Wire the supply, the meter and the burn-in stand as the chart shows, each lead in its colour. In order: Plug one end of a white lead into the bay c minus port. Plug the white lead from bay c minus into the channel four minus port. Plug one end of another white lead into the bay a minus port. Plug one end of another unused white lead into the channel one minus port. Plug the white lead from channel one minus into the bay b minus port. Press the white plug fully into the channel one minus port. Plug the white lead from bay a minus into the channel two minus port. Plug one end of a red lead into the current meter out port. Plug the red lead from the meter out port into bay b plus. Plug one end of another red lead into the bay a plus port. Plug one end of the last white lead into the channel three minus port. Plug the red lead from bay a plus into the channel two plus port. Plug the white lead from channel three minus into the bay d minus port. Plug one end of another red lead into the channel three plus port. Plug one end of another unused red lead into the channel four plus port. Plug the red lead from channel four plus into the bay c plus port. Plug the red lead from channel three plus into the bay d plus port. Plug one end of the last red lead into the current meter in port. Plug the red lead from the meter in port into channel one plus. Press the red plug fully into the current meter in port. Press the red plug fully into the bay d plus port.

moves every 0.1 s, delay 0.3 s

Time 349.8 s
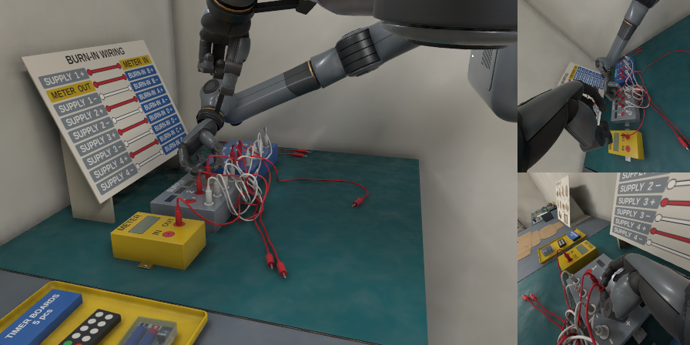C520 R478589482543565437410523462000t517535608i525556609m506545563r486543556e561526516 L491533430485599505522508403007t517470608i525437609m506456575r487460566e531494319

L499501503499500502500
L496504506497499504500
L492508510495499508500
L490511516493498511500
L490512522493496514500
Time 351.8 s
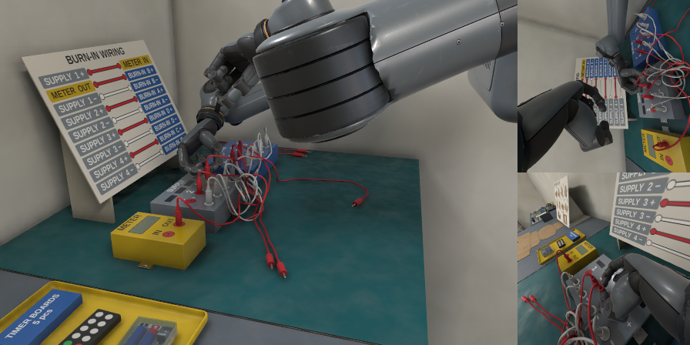C520 R478589482543565437410523463000t517535608i525556609m506545563r486543556e561526516 L486542452438577485535510407007t517470608i525437609m506456575r487460566e516514347

R500501499
R500503500
R500505500
R500505500
R500505499
R500505500
Rt502511495i499489493
R500503500t503513494i499488492
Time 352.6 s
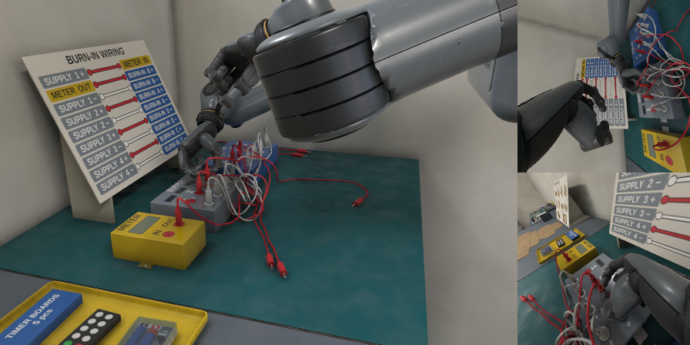C520 R478590482543565437410523463000t517534608i525556609m506545563r486543556e560527514 L486542452438577485535510407007t517470608i525437609m506456575r487460566e516514347

R501503500t503515493i499486490
R501504500t503517492i499484489
Rt504519490i499483487
Ri499482487
hold
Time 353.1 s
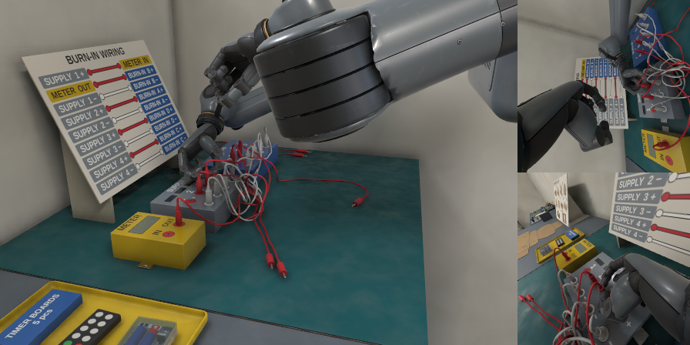C520 R478591482542565437410523463000t517534608i525556609m506545563r486543556e560527513 L486542452438577485535510407007t517470608i525437609m506456575r487460566e516514347

hold
hold
R500503500e500497503
Re499493505
Re499492505
Re499492505
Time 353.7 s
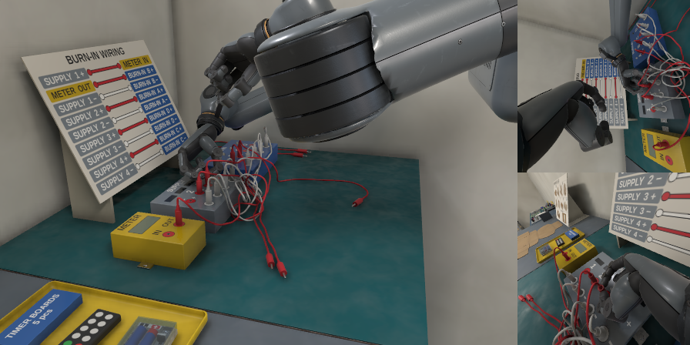C520 R478592482542565437410522463000t517534608i525556609m506545563r486543556e560527513 L486542452438577485535510407007t517470608i525437609m506456575r487460566e516514347

Re498491505
R500502500e498490504
R500502499e497490503
Re497489503
Re496488502
